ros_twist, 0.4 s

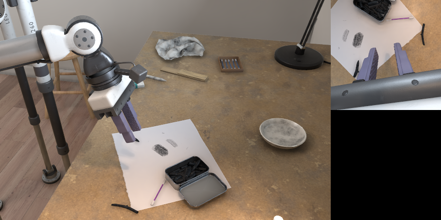R 757 111 124, 31 19 -93, 58 -81 3, 30. Camera 1240 -197 592, -62 52 -59, 64 77 -1

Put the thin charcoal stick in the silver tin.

twist: {linear: {x: 0.132, y: -0.164, z: -0.097}, angular: {x: 0.15, y: -0.16, z: -0.05}}
gripper: {position: 0.030}
